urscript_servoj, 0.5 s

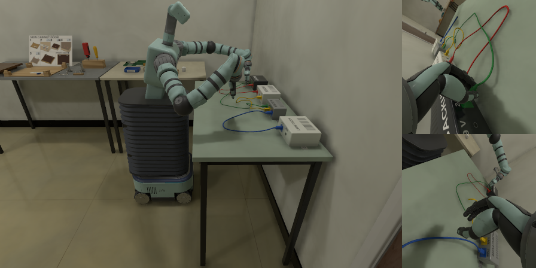R joints 32 65 16 108 148 -127 -4, 445 -348 940, 10 -2 -100, 14 99 0, 26, tips 13 20 105, 20 58 105, 5 59 106. L joints 88 57 -74 67 147 -74 -61, 633 193 836, 16 -2 -99, 10 100 0, 6, tips 12 -26 105, 20 -45 105, 6 -46 105. Torso joints 152. Base. Camera 263 -1450 1343, 2 87 -50, 100 -2 0
servoj([0.5596, 1.1375, 0.2876, 1.8881, 2.5807, -2.2088, -0.0736]) # right
rq_move(174) # right
set_thumb([0.013, 0.020, 0.105]) # right
set_index([0.020, 0.058, 0.105]) # right
set_middle([0.005, 0.059, 0.106]) # right
servoj([1.5291, 0.9981, -1.2899, 1.1652, 2.5581, -1.2950, -1.0578]) # left
rq_move(234) # left
set_thumb([0.012, -0.026, 0.105]) # left
set_index([0.020, -0.045, 0.105]) # left
set_middle([0.006, -0.046, 0.105]) # left
set_torso([0.152])
set_base([0.000, 0.000, 0.0000])

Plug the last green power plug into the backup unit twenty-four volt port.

servoj([0.5631, 1.1361, 0.2835, 1.8842, 2.5791, -2.2096, -0.0744]) # right
rq_move(173) # right
servoj([1.5301, 0.9806, -1.2863, 1.1276, 2.5638, -1.3103, -1.0707]) # left
rq_move(255) # left
set_thumb([0.011, -0.038, 0.101]) # left
set_index([0.019, -0.041, 0.104]) # left
set_middle([0.005, -0.039, 0.102]) # left
set_base([0.000, 0.000, 0.0001])
